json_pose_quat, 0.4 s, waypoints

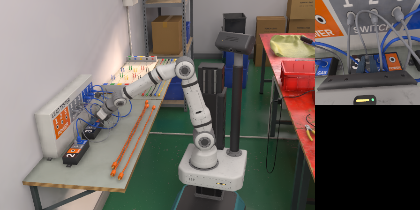R 203 -587 72, 11 -76 -64, -99 -14 0, 11. Base. Camera 1663 315 897, -86 -31 -41, -31 95 -5
{"arm": {"position": [0.203, -0.587, 0.072], "rotation": [0.275, 0.685, -0.593, 0.320], "gripper": 0.011}, "base": [0.000, 0.000, 0.000]}

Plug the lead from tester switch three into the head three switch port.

{"arm": {"position": [0.204, -0.588, 0.062], "rotation": [0.273, 0.687, -0.595, 0.317], "gripper": 0.000}}
